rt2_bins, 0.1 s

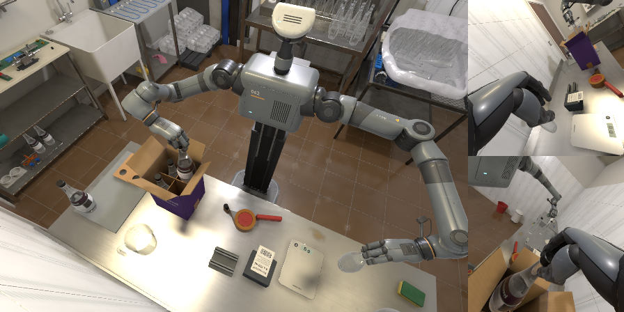R 409 -262 461, 4 28 -96, 8 96 28, 21, tips 17 27 123, 25 64 125, 6 63 125, -14 43 56. L 487 505 379, 16 -33 -93, -42 83 -37, 20, tips 17 -28 124, 25 -65 125, 6 -65 125, -14 -66 121. Base. Camera 841 112 1195, -53 -19 -83, -39 92 4

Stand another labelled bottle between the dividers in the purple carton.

0 128 128 113 128 128 128 240 128 128 128 128 128 128 128 128 128 128 128 128 128 128 128 128 128 128 201 128 128 128 128 128 128 128 128 128 128 128 128 128 128 128
